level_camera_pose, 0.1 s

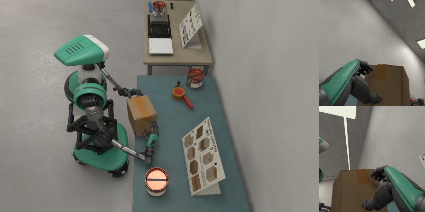R -32 1293 881, -34 1 94, 60 -77 22, 73, tips 15 3 124, 21 91 126, 4 91 125, -12 92 122, -27 91 109. L -132 1291 1134, 35 -1 -94, -60 76 -24, 72, tips 15 -3 125, 21 -90 126, 4 -91 125, -12 -92 122, -28 -93 108. Base. Camera 2209, 3 77 64, 100 -4 0
R492823470466501594560423522073t500500500i500500500m500500500r500500500l500500500 L467823533535499406440576476072t500500500i500500500m500500500r500500500l500500500 B500500500

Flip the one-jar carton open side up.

R491823475465500594560423523073m500501500r500499500l500501500 L469822530535499406440576476073
